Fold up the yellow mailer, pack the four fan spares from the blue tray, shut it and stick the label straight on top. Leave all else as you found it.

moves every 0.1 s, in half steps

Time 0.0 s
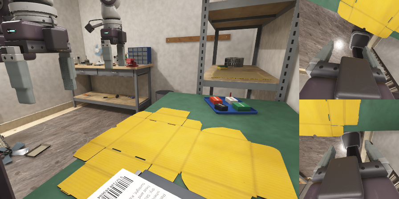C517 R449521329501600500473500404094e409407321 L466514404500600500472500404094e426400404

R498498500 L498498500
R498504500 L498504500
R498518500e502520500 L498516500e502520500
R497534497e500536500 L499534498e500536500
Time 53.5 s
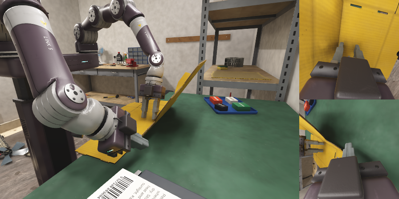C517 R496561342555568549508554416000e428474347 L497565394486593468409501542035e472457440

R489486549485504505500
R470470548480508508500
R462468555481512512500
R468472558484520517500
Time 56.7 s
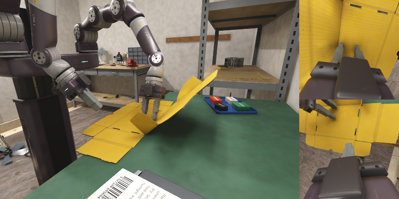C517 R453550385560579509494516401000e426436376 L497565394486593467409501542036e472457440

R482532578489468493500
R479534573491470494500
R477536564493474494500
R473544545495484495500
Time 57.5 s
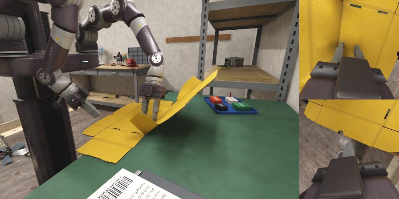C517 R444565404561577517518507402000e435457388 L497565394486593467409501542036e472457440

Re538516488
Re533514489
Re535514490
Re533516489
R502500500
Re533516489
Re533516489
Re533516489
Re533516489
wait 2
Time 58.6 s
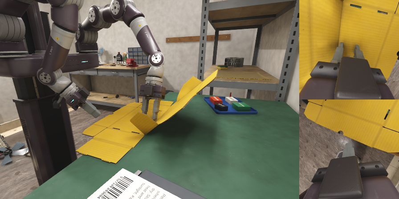C517 R444565404561577517518508402000e435457388 L497565394486593467409501542036e472457440

R509528498497498497500 L498516501
R517558496494498492500 L498518501
R528564494
R533550491497500497500
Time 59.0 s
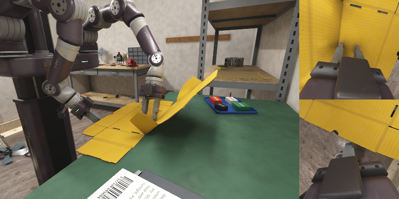C517 R449575403564575516520504402000e437468388 L497565394486593467409501542036e472458440

R529520490
R520490492
R512456495
R507430496502502500500
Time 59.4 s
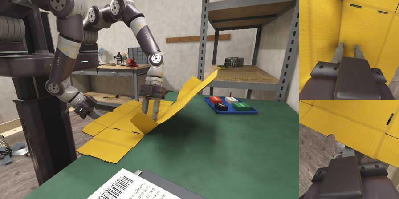C517 R452573402564575515520503402000e437465388 L497565394486593467409501542036e472458440

R517422490503500503500
R531424483503500503500
R545434476504500507500
R554446472508500510500 L495518503
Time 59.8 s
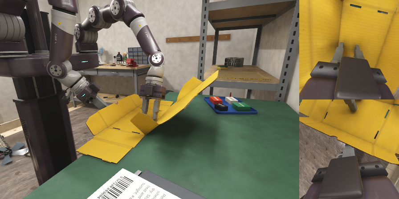C517 R459557398560578518519508402000e433446385 L497564394486593467409500541036e472458440

R564464466511498513500
R568482463511498515500
R569504461509498514500
R564524464507500512500
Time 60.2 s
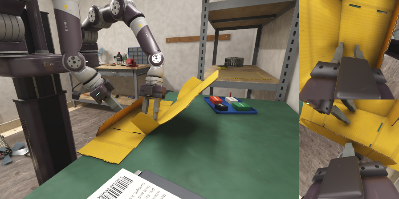C517 R470555392552582525520517403000e432439380 L498565393486593467409501541035e472458440

R550540471506500508500
R531538481
R510512492
R491486502496504499500
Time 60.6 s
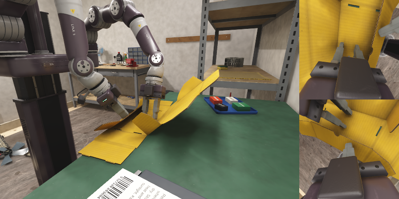C517 R475559389549583528520520404000e435444377 L498565393486593467409502541034e472458440

R463468518492506492500
R435462532490504483500
R417478528487502485500
R416496507491502488500
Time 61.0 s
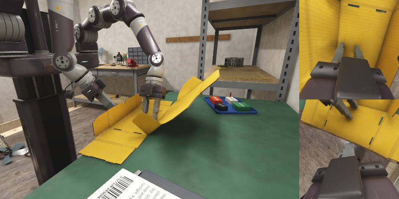C517 R462553394558579520519511403000e430438381 L498565393486593467409501541034e472458440

R428504467
R441504437499500498500
R464502450
R486500480
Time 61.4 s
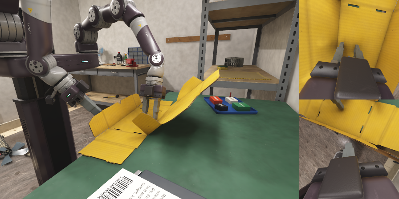C517 R451554384560578519520509402000e424441369 L498565393486594467409501541034e472457440

hold
hold
hold
R480474471
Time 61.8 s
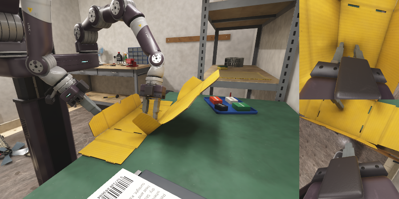C517 R451553384559578519520509402000e424440368 L498565393486593467409501541034e472458440

R463452440
R478456419500502500500
R507472411
R533486411
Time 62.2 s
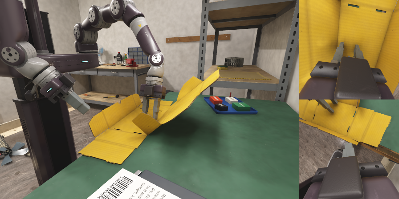C517 R448546369559578519519509402000e412432359 L498565393486593467409501541034e472458440

R550498417501502502500
R569512434501504502500
R583526452501506502500
R593534464503508505500
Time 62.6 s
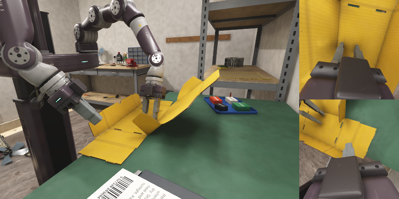C517 R464549353558579519516512402000e416436354 L498565393486594467409501541034e472457440

R596536469503508505500
R598536470501510502500
R598536470501510502500
R591536472501510502500
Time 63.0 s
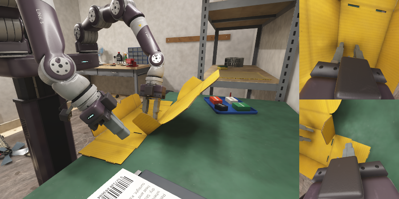C517 R485557346557581518510515402000e426448355 L498565393486593467409501541034e472457440

R579536478501508502500
R550530487502506500500
R521526497
R506520501
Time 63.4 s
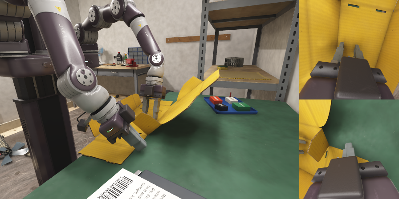C517 R494564343556581517506516402000e431458355 L498565393486593467409501541034e472457440

R499514504
R491506504498502500500
R480506508500504502500
R473506510500508502500
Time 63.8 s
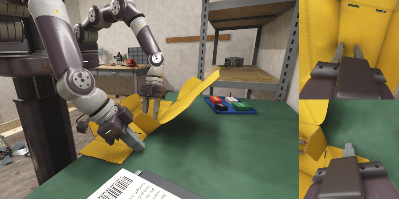C517 R492564344557581515504515401000e431458355 L498565393486593467409501541034e472457440

R471506512501510502500
R475506511501508502500
R479500509501506502500
R488478507
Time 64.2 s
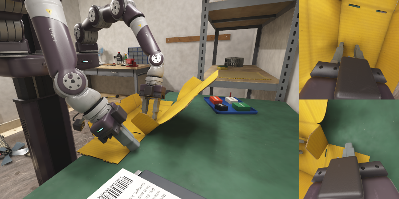C517 R488564345559580511498515401000e430456356 L497565394486593468409501542035e472457440

R488456505501498504500
R461448516496488509500
R423454529492480515500 L498518501500498502500
R403458537492474517500
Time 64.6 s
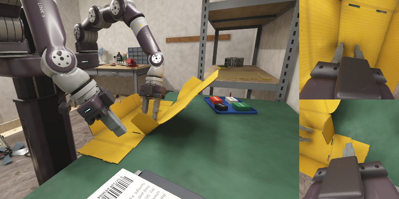C517 R477554349552584513507512401000e426444357 L497565394485593467409501542035e472458440

R401464538494472517500
R404470543496472518500
R408478550496470518500
R411488557498468516500
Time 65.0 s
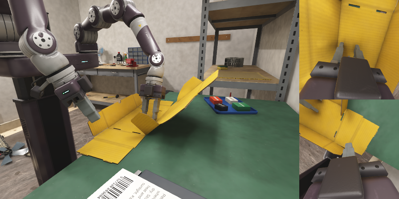C517 R457548358538590519526509404000e419431360 L497565394485593467409501542035e472458440

R416494560499466514500
R417496563499464514500
R422496562501466515500
R450500539502478509500
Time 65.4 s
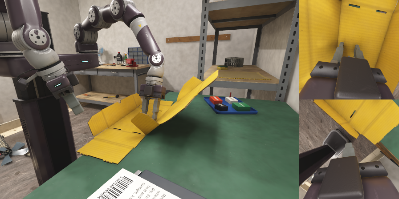C517 R440547370525593525546512412000e415426363 L497565394485593467409501542035e472458440

hold
hold
hold
R509532506500496502500
